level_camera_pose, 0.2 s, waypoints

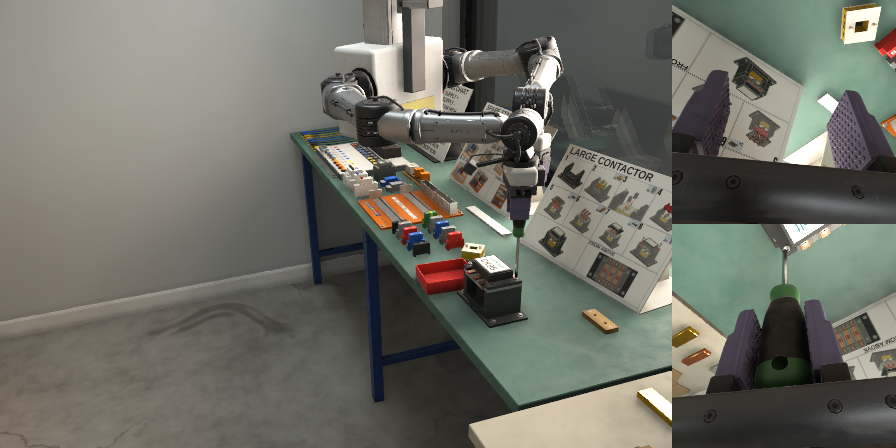R 348 504 1159, 1 100 -1, 11 1 99, 31. L 422 504 1368, -4 100 -4, -72 0 69, 75. Base. Camera 763, -3 40 92, 100 7 0
R587626540501600499511501599031 L605626592496600496428500569075 B500500500

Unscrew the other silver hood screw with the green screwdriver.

R588627540500600500423500564000
